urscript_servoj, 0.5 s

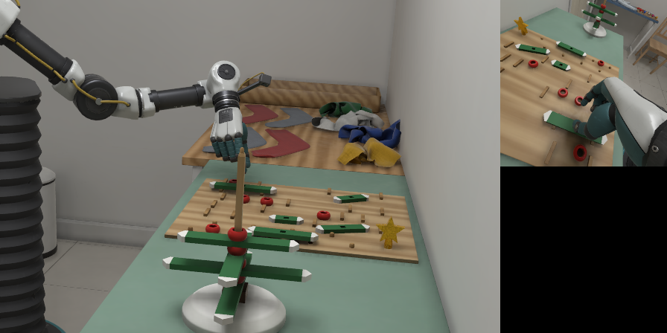R joints 48 -1 53 -42 -100 122, 596 -350 79, 29 -16 -94, -51 -86 -1, 18, tips 15 24 124, 15 70 125, 6 44 74, -10 41 65, -22 39 59. Torso joints 304. Base. Camera 9 -1796 513, 37 89 -27, 93 -37 5
servoj([0.8346, -0.0165, 0.9197, -0.7279, -1.7416, 2.1313])
rq_move(208)
set_thumb([0.015, 0.024, 0.124])
set_index([0.015, 0.070, 0.125])
set_middle([0.006, 0.044, 0.074])
set_ring([-0.010, 0.041, 0.065])
set_little([-0.022, 0.039, 0.059])
set_torso([0.304])
set_base([0.000, 0.000, 0.0000])

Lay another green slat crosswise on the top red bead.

servoj([0.8272, -0.0388, 0.8056, -0.7186, -1.6486, 2.2235])
rq_move(200)
set_thumb([0.015, 0.022, 0.124])
set_index([0.015, 0.072, 0.126])
set_middle([0.006, 0.044, 0.075])
set_ring([-0.010, 0.040, 0.066])
set_little([-0.021, 0.040, 0.059])
set_base([0.000, 0.000, 0.0001])
